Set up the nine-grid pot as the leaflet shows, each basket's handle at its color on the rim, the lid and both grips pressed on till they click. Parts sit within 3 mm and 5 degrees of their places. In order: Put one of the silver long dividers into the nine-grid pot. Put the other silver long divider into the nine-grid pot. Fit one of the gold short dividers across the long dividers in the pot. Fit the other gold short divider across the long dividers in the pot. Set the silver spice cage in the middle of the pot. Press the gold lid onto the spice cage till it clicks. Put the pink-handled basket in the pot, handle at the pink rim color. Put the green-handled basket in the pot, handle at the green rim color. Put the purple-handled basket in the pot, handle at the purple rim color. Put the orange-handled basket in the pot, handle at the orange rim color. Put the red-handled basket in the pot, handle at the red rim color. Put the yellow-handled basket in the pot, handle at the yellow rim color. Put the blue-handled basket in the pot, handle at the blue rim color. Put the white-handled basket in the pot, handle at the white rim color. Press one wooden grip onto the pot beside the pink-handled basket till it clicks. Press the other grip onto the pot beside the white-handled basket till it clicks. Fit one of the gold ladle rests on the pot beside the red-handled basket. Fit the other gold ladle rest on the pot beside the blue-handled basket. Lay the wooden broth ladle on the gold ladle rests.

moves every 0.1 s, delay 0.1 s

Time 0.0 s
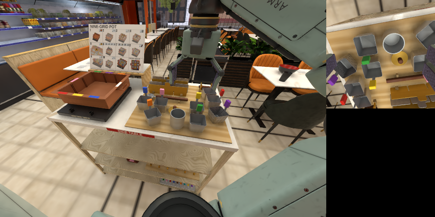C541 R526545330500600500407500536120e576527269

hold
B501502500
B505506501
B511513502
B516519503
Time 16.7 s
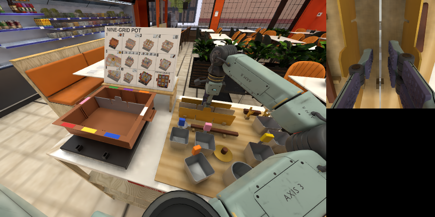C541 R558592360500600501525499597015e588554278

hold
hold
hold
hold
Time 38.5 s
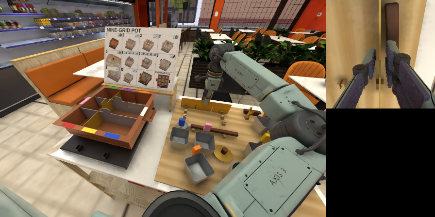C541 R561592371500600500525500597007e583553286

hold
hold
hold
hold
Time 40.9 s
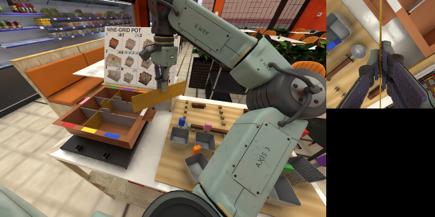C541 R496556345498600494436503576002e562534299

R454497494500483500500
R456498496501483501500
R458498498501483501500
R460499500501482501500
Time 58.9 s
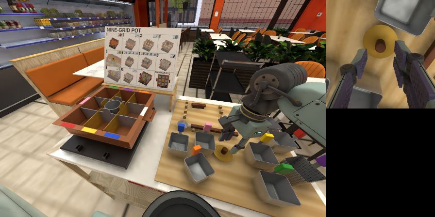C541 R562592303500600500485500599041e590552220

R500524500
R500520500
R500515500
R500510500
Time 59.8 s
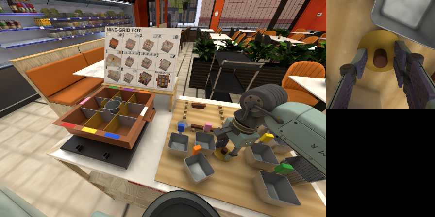C541 R562602303500600500486500599040e592557219

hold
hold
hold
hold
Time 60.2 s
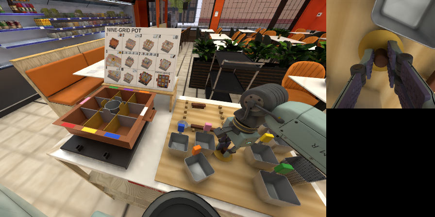C541 R562602303500600500486500599019e592557219

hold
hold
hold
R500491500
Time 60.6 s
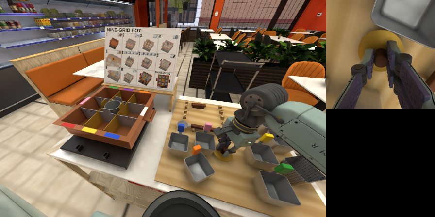C541 R562602303500600500486500599018e592557219

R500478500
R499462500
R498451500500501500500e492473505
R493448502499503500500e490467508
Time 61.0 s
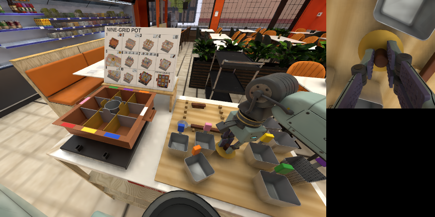C541 R562590303500600501486499599018e589550220

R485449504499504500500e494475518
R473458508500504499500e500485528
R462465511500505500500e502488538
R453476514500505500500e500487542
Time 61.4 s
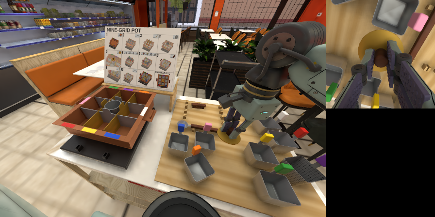C541 R553569306501600501492499600018e588541232

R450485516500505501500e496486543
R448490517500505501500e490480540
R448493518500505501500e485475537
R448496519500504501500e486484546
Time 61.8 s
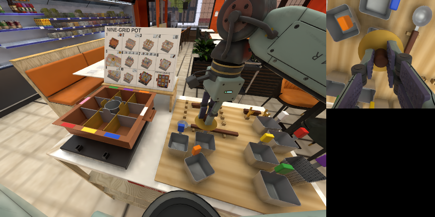C541 R531562313501600500499500600018e583531249

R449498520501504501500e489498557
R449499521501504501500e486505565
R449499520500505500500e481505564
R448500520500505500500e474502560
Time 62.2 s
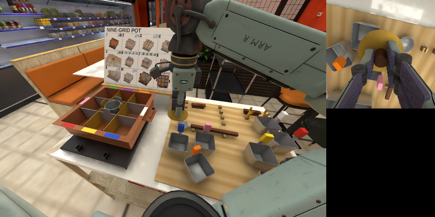C541 R509561321501600500506500600018e577531276

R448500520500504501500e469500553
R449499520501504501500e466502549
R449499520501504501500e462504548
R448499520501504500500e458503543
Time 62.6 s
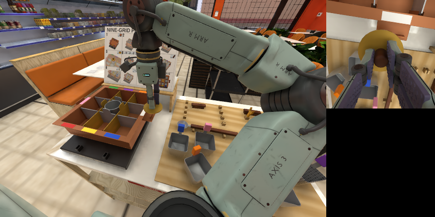C541 R486561330501600500513500599018e561532299

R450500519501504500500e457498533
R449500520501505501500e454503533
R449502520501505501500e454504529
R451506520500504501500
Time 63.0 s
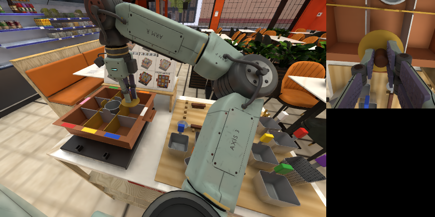C541 R463561338501600500519500598018e540532313

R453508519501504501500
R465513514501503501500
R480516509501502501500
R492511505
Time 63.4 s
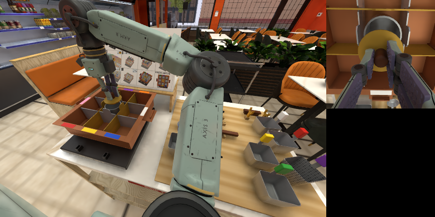C541 R446565345501600500524500597018e526533319

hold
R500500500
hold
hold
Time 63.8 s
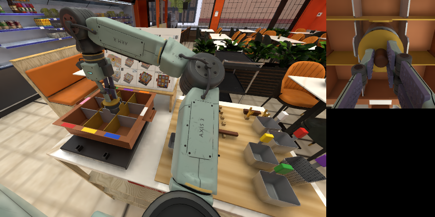C541 R444567346500600500525500597018e526534319

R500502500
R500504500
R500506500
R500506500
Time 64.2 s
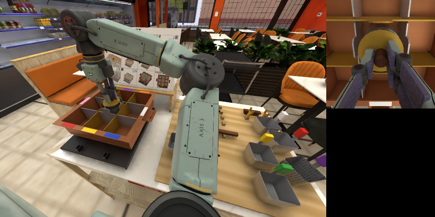C541 R444569346500600500525500597018e527534319

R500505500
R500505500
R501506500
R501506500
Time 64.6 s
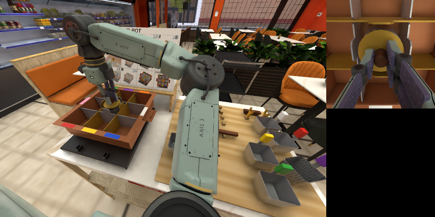C541 R444571346500600500525500597018e527535320

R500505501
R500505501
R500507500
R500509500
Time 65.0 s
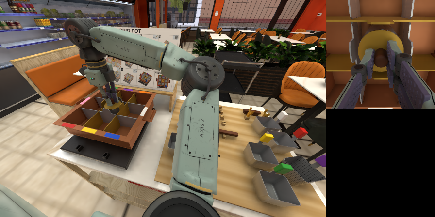C541 R444573346500600501525499597018e528536320

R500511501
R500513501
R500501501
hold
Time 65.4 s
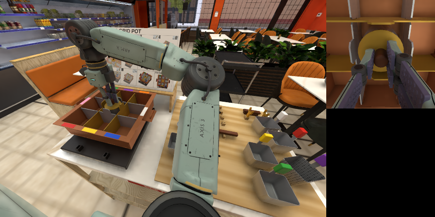C541 R444573346500600501525499597018e528536320

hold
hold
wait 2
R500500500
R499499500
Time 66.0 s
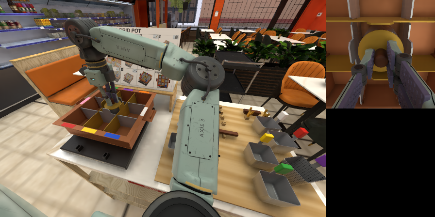C541 R444573346500600500525500597018e528536320

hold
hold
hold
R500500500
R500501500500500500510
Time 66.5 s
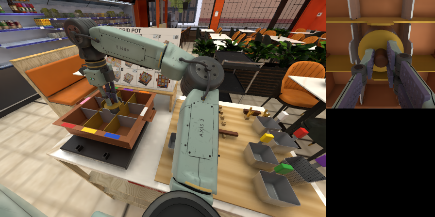C541 R444573346500600500525500597018e527536320

hold
hold
hold
hold
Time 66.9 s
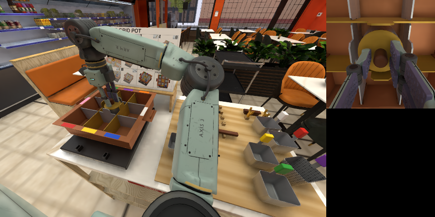C541 R444573346500600500525500597028e527536320

hold
R500491500
R503481499500500500508
R514475495
R528476492
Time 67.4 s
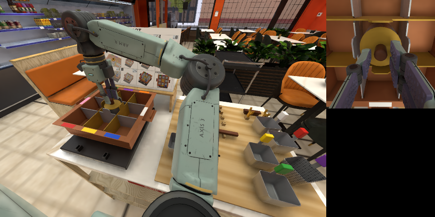C541 R447566345500600500525500597034e528533318

R541483489
R548492487500500500500
R550498486
R550501485
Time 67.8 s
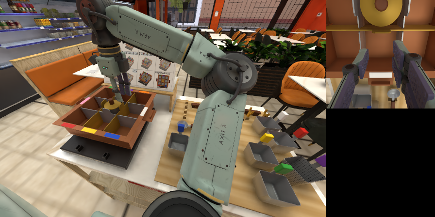C541 R466561340499600501525499597036e546533311

R551503485
R551503486
R552503486
R552503485
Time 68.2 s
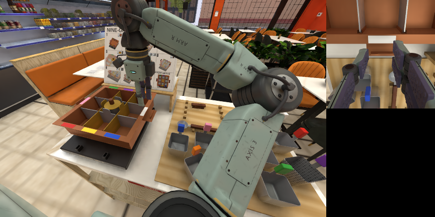C541 R489562333499600501525499597036e565538300

R551503485e536511467
R551503486e533503458
R550503486e529498451
R550503486e526503453
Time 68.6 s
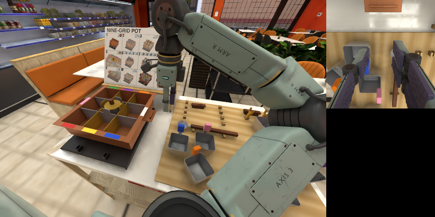C541 R511564327499600501525499597036e580542282

R551503486e522503451
R550504486e517499448
R549504486e513499449
R547505487e508498451
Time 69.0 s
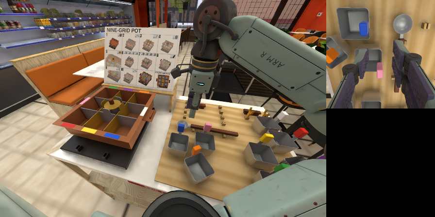C541 R534565321499600501525500597036e588543260

R536508491e506503465
R523509494
R511506497
R503502499
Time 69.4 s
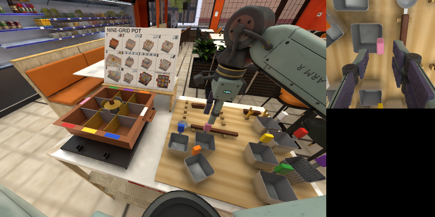C541 R545568317499600500525500597036e591545249

hold
hold
R500509500e498495493
R500517500e497493487
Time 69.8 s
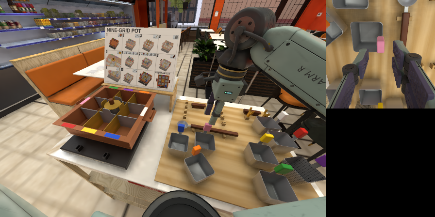C541 R545570317500600500525500597036e590544248

R500522500e500500490
R500526501
R500526501
R500522500
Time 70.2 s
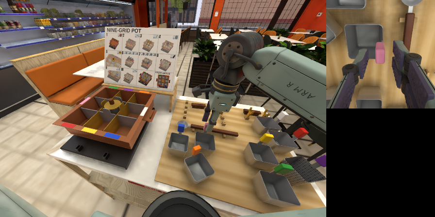C541 R545580318500600500525500597036e591546245

R500516500
R500511500
R500505500
hold
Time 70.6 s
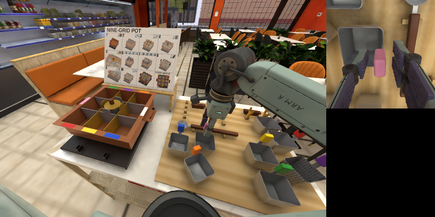C541 R545586318500600500525500597036e593549245

hold
R500500500500500500464
hold
hold
hold
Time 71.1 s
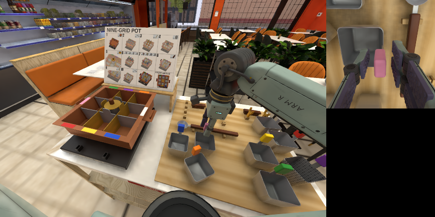C541 R545586318500600500525500597027e593549245

hold
hold
hold
hold
